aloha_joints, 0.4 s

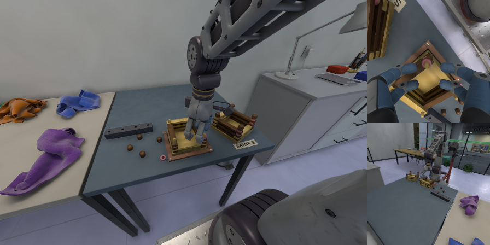R joints 0 -11 136 0 56 -135, 609 2 67, 0 0 -100, -71 70 0, 41, tips 19 -29 131, 18 29 131, -18 28 131, -18 -28 131. Torso joints 192. Base. Head -20 39. Camera 330 161 375, 73 -27 -63, -34 -94 0
[-0.005, -0.200, 2.366, 0.004, 0.971, -2.363, 0.33, 0.019, -0.029, 0.131, 0.018, 0.029, 0.131, -0.018, 0.028, 0.131, -0.018, -0.028, 0.131, 0.192, 0.000, 0.000, 0.000, -0.350, 0.679]

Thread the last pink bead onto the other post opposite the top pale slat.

[-0.186, -0.218, 2.325, 0.003, 1.034, -2.437, 0.36, 0.019, -0.030, 0.131, 0.018, 0.030, 0.131, -0.018, 0.030, 0.130, -0.018, -0.030, 0.131, 0.192, 0.000, 0.000, 0.000, -0.349, 0.679]
